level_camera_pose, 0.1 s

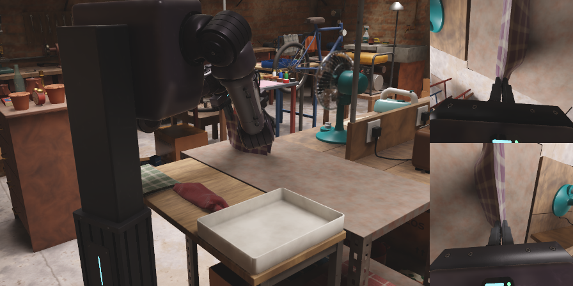R 160 401 1481, 28 91 29, 64 -41 65, 3. L 51 400 1590, 29 91 29, -64 41 -65, 3. Base. Camera 526, -1 30 95, 100 3 0
R540600620528591529564459565003 L513600647529591529436541435003 B500500500

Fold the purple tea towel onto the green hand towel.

R542597620531589534559454566005 L514596646531588534441547434002
